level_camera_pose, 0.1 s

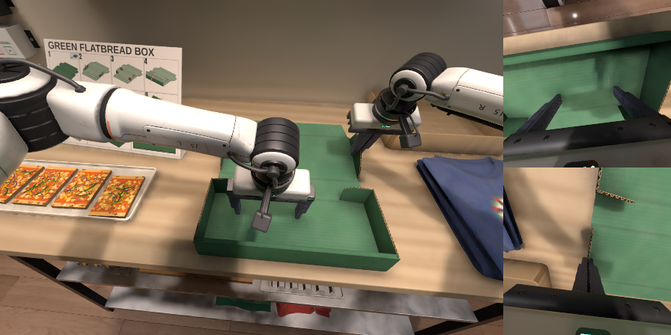R 285 397 464, 4 93 37, -100 0 9, 2. L 38 439 298, 2 96 27, -100 0 9, 128. Base. Head 5 45. Camera 456, 0 71 71, 100 0 0
R571599366504593537400500509002 L509610324502596527400500509128 B500500500 E500500

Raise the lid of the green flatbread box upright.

R571591360504588547400500509000 L509613324502597526400500509128
